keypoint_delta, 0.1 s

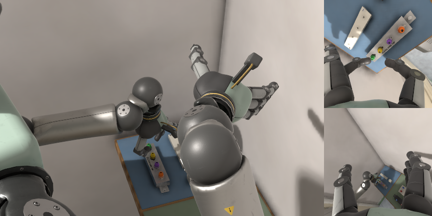R 127 557 699, 27 29 92, 84 40 -38, 126, tips 0 -75 145, 23 74 147, 0 74 147, -23 74 147. L -18 1046 988, 5 99 16, -59 15 -80, 29, tips 0 24 129, 23 -96 135, 0 -23 131, -23 -95 135. Base. Camera 1902, 1 67 74, 100 -1 0

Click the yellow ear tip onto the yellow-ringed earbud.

R499500500500500500500499499 L492469477509502510520488526t500505501i500496497m500496500r500493494 B500500500
